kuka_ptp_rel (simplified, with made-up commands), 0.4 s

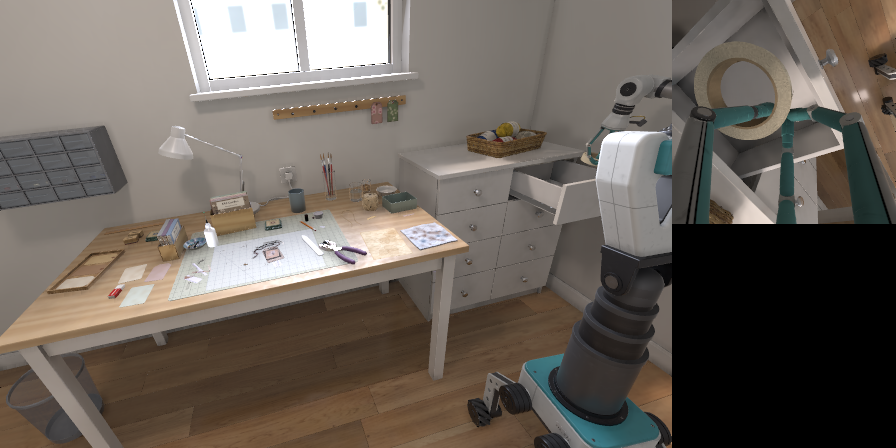R joints 101 75 -82 91 -92 90 72, 577 -441 180, 20 1 -98, -54 84 -10, 7, tips 0 -17 198, 3 6 197, -1 6 196. Torso joints 250. Base. Camera -503 790 617, 89 -11 -45, -16 -98 -8

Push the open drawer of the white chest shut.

PTP_REL {A1 -0.79, A2 7.69, A3 2.24, A4 16.45, A5 2.08, A6 2.48, A7 25.06}
GRIP(50.4)
